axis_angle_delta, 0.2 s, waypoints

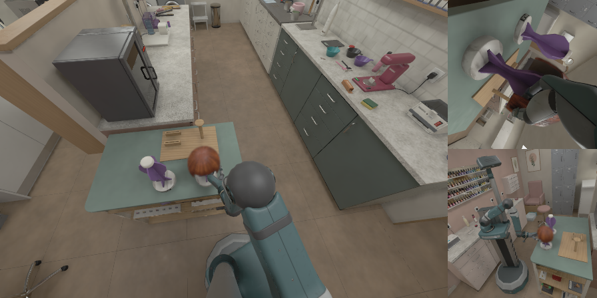R 104 557 168, 61 75 -27, -77 63 0, 0, tips 18 38 124, 21 54 126, 5 52 124. Base. Head 63 57. Camera -28 235 891, 25 48 -84, 89 -46 0

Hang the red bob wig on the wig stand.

position: 0.0 0.0 0.0; rotation: 0.20 0.69 0.69 0.3; gripper: 1.6; thumb: -0.1 -0.8 0.0; index: 0.0 1.1 0.0; middle: 0.0 0.9 0.1
base: 0.0 0.0 0.0
